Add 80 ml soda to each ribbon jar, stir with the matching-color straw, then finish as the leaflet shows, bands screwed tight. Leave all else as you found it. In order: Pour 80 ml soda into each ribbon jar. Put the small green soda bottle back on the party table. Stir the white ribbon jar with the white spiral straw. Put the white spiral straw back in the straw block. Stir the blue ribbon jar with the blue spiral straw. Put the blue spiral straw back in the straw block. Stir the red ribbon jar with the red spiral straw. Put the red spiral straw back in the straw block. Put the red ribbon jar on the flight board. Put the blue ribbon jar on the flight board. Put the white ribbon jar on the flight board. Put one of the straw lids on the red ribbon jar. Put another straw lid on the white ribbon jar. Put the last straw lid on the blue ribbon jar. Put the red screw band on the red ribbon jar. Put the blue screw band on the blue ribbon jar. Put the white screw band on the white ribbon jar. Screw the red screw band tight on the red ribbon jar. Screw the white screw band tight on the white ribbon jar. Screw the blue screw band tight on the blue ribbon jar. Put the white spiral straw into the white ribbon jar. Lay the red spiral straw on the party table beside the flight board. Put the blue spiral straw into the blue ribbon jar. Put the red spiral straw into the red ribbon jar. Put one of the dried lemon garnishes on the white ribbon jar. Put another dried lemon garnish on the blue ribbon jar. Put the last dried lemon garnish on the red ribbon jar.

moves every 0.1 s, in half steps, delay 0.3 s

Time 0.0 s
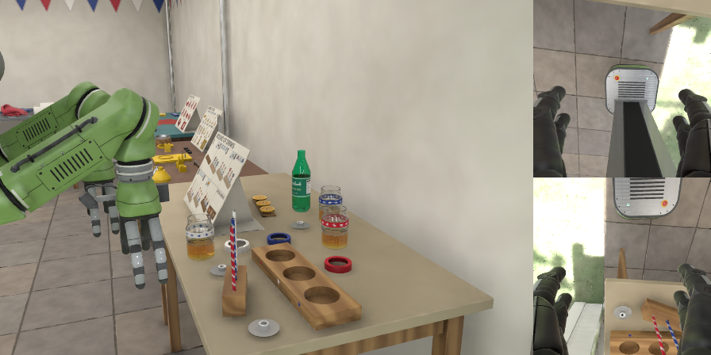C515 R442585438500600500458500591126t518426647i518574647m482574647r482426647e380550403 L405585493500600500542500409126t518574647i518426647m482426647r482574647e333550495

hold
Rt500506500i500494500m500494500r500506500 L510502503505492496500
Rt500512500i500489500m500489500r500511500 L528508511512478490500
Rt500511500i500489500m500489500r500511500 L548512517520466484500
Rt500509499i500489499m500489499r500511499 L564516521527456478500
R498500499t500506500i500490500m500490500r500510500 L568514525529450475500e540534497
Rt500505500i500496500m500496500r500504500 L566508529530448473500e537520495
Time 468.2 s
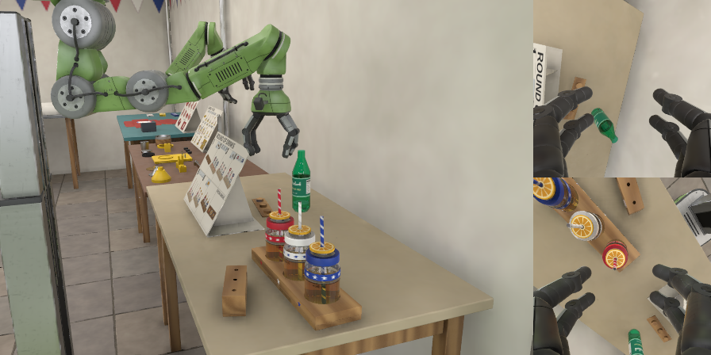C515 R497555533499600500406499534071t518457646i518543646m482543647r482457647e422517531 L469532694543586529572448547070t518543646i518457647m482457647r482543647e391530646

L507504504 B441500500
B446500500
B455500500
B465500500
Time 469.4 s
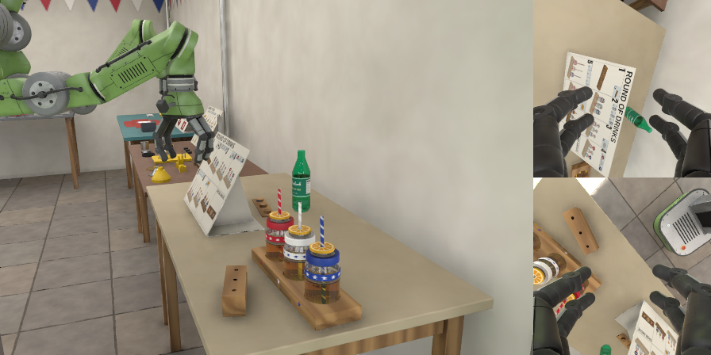C515 R450555516500600500406499534071t518457646i518543646m482543647r482457647e377517515 L422532677543585529571448547070t518543646i518457647m482457647r482543647e346530630

hold
hold
hold
hold
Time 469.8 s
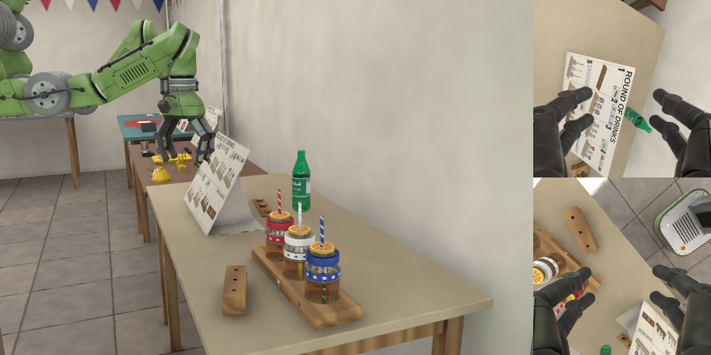C515 R449554516500600500406499534071t518457646i518543646m482543647r482457647e376517515 L421531677544585529571448547070t518543646i518457647m482457647r482543647e345530630

hold
hold
hold
hold
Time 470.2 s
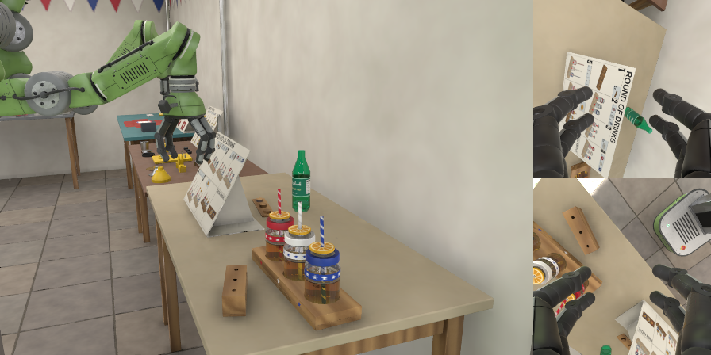C515 R450555516499600500406499534071t518457646i518543646m482543647r482457647e377517515 L422532677543585529571448547070t518543646i518457647m482457647r482543647e346530630

hold
hold
hold
hold
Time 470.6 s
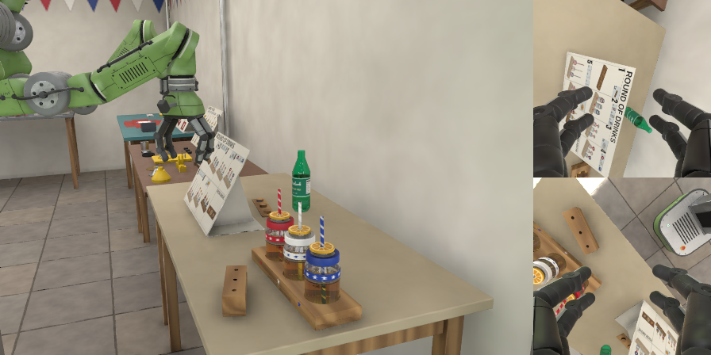C515 R449554516500600500406499534071t518457646i518543646m482543647r482457647e377517515 L421531677543585529571448547070t518543646i518457647m482457647r482543647e346530630

hold
hold
hold
hold
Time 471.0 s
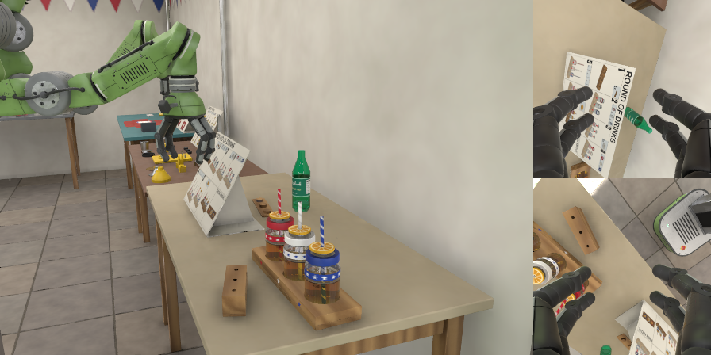C515 R450555516499600500406499534071t518457646i518543646m482543647r482457647e377517515 L422532677543585529571448547070t518543646i518457647m482457647r482543647e346530630

hold
hold
hold
hold
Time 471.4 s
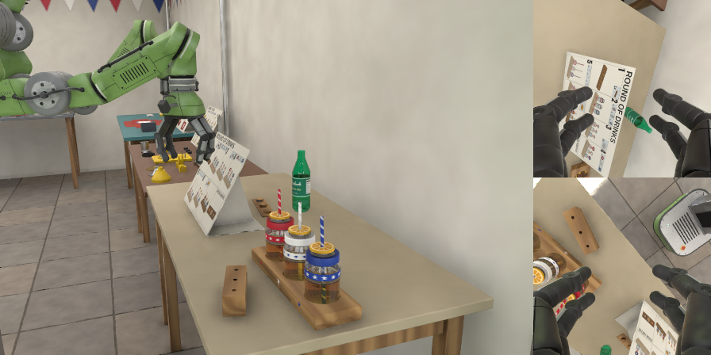C515 R450555516499600500406499534071t518457646i518543646m482543647r482457647e377517515 L422532677543585529571448547070t518543646i518457647m482457647r482543647e346530630

done
